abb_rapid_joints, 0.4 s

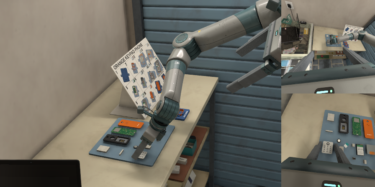R joints 64 33 -95 87 36 -78 -72, 708 -285 881, 40 -35 -85, -65 -76 0, 55. L joints 69 43 -32 134 -91 87 50, 515 111 1360, 38 -65 -66, -61 -71 35, 128. Torso joints 876. Base. Camera 996 878 1757, -24 -86 -46, -95 30 -8
T_ROB_R: MoveAbsJ [64.4,33.0,-95.0,86.6,36.0,-78.0,-72.3], vmax, fine, tool0;
T_ROB_R: g_MoveTo 55.3;
T_ROB_L: MoveAbsJ [69.0,43.5,-31.5,133.6,-91.3,87.5,49.7], vmax, fine, tool0;
T_ROB_L: g_MoveTo 128.0;
Set_torso [876.4];
Set_base [0.0,0.0,0.0];

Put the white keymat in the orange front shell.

T_ROB_R: MoveAbsJ [64.4,33.0,-94.9,86.5,36.1,-77.9,-72.4], vmax, fine, tool0;
T_ROB_R: g_MoveTo 41.3;
